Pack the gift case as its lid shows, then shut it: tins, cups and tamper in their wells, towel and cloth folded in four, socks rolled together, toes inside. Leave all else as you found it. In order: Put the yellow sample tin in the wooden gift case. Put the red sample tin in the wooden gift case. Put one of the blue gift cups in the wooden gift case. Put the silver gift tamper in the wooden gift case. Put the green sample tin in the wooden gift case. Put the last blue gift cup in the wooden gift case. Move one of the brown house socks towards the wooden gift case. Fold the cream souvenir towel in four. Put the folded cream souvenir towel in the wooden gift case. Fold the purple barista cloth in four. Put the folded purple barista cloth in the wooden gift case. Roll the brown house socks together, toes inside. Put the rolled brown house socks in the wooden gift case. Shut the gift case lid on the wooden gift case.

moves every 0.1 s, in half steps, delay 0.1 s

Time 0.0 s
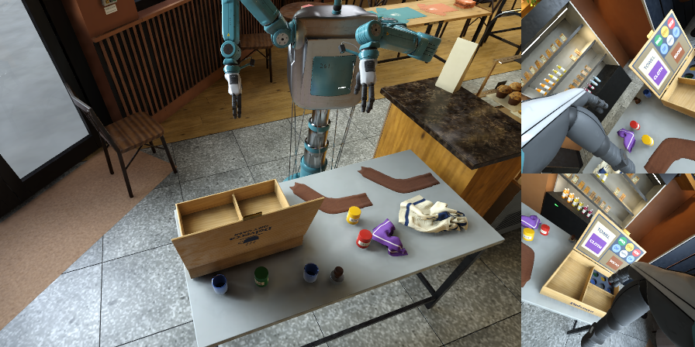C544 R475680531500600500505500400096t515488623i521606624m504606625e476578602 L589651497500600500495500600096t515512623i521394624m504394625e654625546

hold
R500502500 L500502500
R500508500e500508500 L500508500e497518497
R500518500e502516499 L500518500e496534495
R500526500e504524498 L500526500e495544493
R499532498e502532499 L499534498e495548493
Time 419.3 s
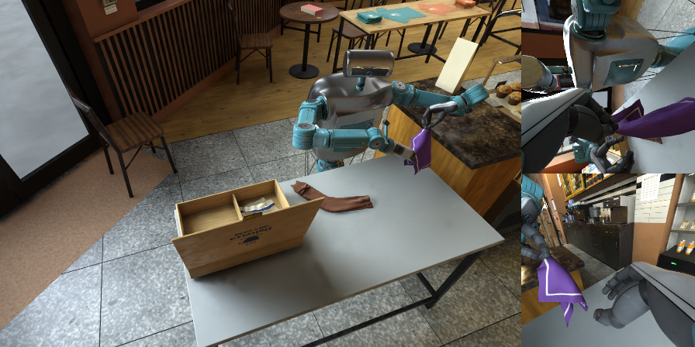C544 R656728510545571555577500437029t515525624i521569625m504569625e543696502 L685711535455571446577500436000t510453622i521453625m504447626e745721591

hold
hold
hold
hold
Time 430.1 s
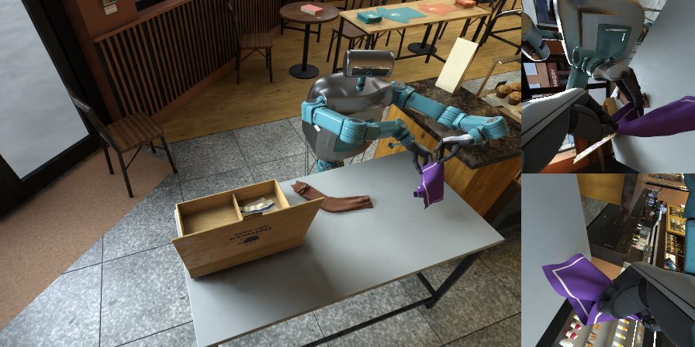C544 R676741496492547412600500491000t515537625i522550626m504551626e594695508 L683719487454571447575500434000t510452622i521453625m504447626e722714556

Rt501515495i498490496m501495497
Rt502522491i498485494m501493496
Rt502524490i498484493m501492496
hold
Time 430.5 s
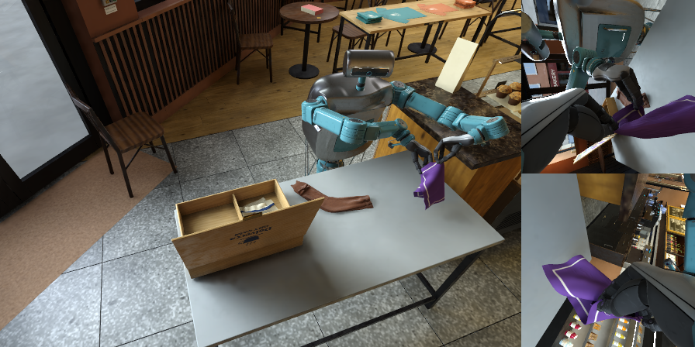C544 R676741496492547412600500491000t515539625i521549625m504550626e594695508 L683719487454571447575500434000t510452622i521453625m504447626e722714556

R500500500
hold
hold
hold
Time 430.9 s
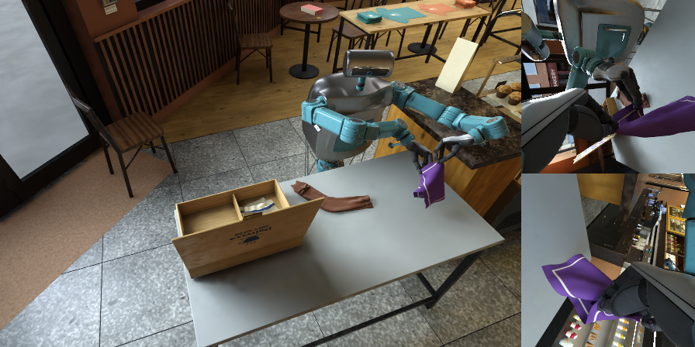C544 R676741496492547412600500491000t515540625i521548625m505549626e594695508 L683719487454571447575500434000t510452622i521453625m504447626e722714556

hold
hold
hold
hold
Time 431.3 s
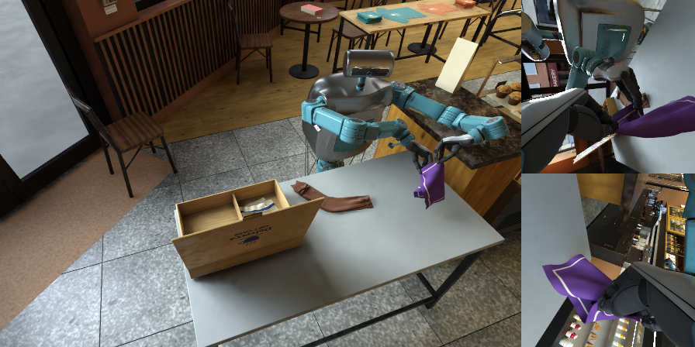C544 R676741496492547412600500491000t515540625i521548625m505549626e594695508 L683719487454571447575500434000t510452622i521453625m504447626e722714556

hold
hold
hold
hold
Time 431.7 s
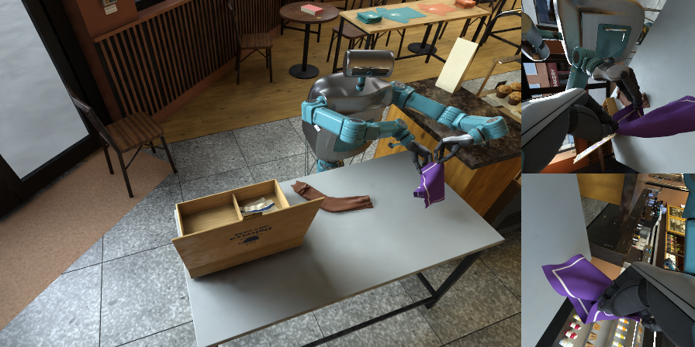C544 R676741496492547412600500491000t515540625i521548625m505549626e594695508 L683719487454571447575500434000t510452622i521453625m504447626e722714556

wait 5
Lt506489495i499509496m501507496
Lt505504500i500493501m500496499
Lt505518502i500484501m500491499
Lt505521503i500480502m500490499
